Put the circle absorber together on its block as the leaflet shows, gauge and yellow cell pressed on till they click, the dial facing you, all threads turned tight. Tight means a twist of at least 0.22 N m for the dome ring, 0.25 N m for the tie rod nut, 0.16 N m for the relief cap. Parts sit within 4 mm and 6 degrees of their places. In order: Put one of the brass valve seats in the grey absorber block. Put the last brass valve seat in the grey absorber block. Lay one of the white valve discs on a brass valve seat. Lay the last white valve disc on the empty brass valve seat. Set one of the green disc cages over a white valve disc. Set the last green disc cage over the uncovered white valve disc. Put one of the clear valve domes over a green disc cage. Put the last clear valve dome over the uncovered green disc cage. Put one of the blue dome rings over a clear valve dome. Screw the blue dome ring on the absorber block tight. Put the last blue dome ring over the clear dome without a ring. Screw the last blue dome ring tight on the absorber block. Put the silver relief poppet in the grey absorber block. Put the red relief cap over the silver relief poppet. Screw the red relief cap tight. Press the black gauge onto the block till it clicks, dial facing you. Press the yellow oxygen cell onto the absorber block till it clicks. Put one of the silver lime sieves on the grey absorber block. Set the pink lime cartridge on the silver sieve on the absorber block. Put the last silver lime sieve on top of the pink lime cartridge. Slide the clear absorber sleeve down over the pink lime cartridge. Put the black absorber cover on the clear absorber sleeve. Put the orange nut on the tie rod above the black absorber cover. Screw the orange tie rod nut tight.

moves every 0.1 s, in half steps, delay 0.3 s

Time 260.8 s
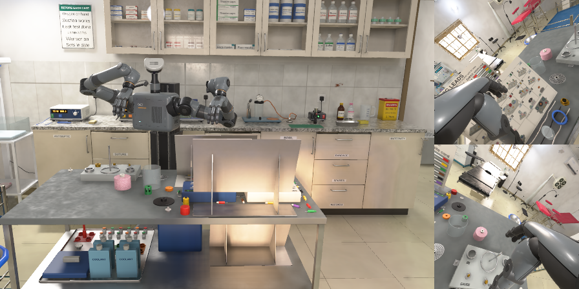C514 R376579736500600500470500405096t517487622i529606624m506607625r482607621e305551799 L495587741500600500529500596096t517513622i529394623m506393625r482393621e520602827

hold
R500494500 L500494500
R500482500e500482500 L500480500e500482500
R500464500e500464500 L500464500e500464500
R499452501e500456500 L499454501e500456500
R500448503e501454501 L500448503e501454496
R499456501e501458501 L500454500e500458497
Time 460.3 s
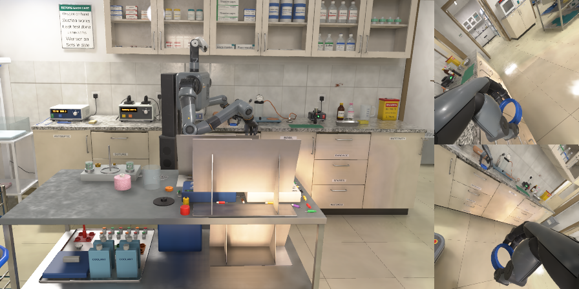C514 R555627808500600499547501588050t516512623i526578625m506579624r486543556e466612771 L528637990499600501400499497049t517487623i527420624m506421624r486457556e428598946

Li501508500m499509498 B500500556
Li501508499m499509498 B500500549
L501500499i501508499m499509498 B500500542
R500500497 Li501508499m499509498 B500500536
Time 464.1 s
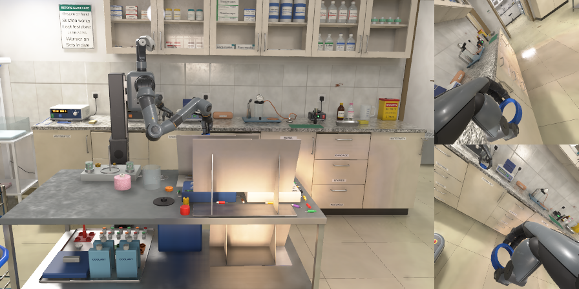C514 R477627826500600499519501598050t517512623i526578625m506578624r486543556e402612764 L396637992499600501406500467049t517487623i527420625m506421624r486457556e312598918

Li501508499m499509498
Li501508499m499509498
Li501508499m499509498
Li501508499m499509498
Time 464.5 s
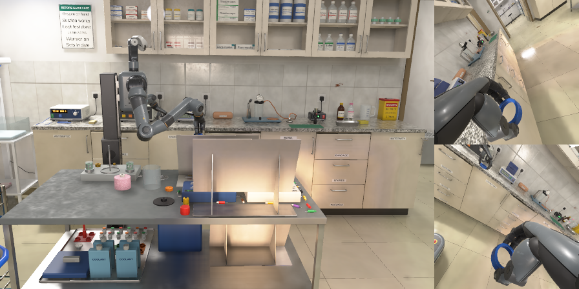C514 R469627825500600499519501598050t517512623i526578625m506578624r486543556e396612762 L388637990499600501406499467049t517487623i527420625m506421624r486457556e306598917

Li501508499m499509498
Li501508500m499509498
Li501508500m499509498
Li501508499m499509498
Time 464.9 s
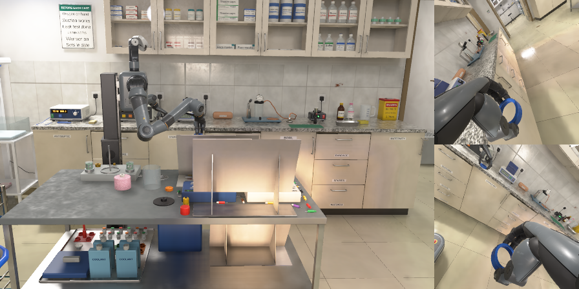C514 R470627825500600499519501598050t517512623i526578625m506578624r486543556e396612762 L389637990499600501406499467049t517487623i527420625m506421624r486457556e306598917

Li501508499m499509498
Li501508499m499509498
Li501508499m499509498 B499500498
Li501508499m499509498 B497500492
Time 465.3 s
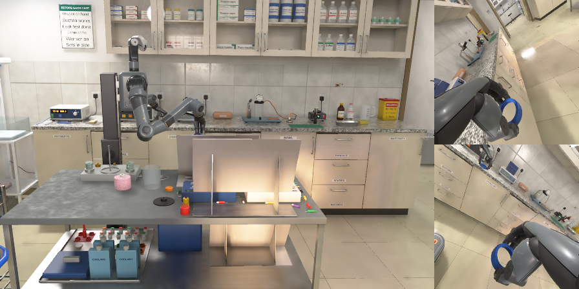C514 R470627825500600499519501598050t517512623i526578625m506578624r486543556e396612763 L389637990499600501406499467049t517487623i527420625m506421624r486457556e306598917

Li501508499m499509498 B495500481
Li501508499m499509498 B492500470
L501498499i501508499m499509498 B489500460
R499500496 Li501508499m499509498 B486501452
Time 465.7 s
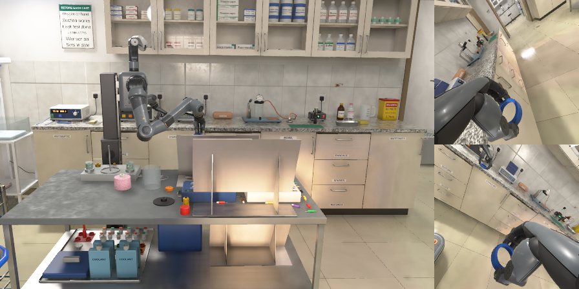C514 R469627824500600499519501598050t517512623i526578625m506578624r486543556e395612762 L389638990499600501405499468049t517487623i527420625m506421624r486457556e306598918

Li501508500m499509498 B483501444
L499500499i501508500m499509498 B481501438
R497498500 L499500499i501508499m499509498 B480501432
Li501508499m499509498 B478502427
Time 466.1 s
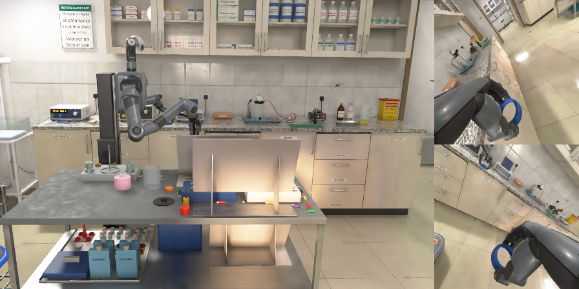C514 R460627807500600499533501595050t517512623i526578625m506578624r486543556e375612755 L403637983499600501402499481049t517487623i527420625m506421624r486457556e312598923

Li501508499m499509498 B477502423
L500500500i501508499m499509498 B477502423
Li501508499m499509498 B477502422
Li501508499m499509498 B477502422
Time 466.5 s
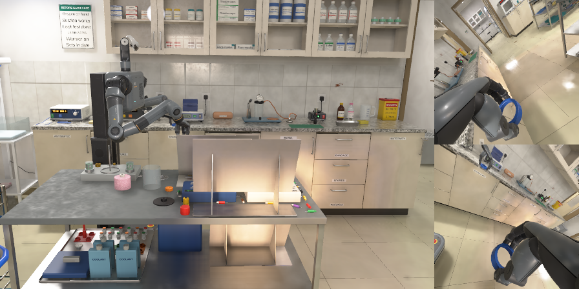C514 R440627785500600499552501585050t517512623i526578625m506578624r486543556e345612752 L422638968499600501400499503049t517487623i527420625m506421624r486457556e321598930

Li501508499m499509498 B477502424
Li501508499m499509498 B478502428
Li501508499m499509498 B479502433
Li501508500m499509498 B481501439
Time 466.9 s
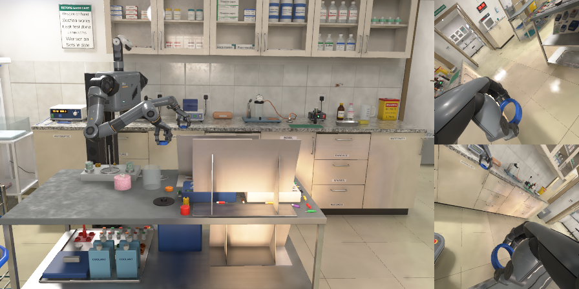C514 R412627765500600499571501570050t517512623i526578625m506578624r486543556e312612756 L439638947499600501404499526049t517487623i527420625m506421624r486457556e332598934

Li501508500m499509498 B483501445
Li501508499m499509498 B486501453
L501500501i501508499m499509498 B489501461
Li501508499m499509498 B491501470
